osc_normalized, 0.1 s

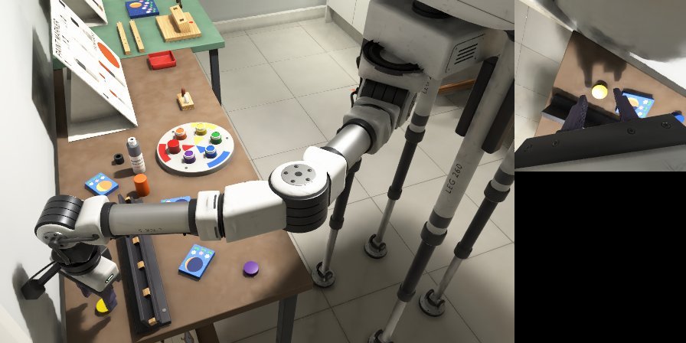R 897 -24 803, 1 -1 -100, 49 -87 1, 48. Base. Camera 870 481 1534, -39 -60 -70, -84 54 1

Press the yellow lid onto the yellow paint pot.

[0.002, 0.000, -0.041, 0.000, 0.000, 0.000, 0.14, 0.000, 0.000, 0.000]
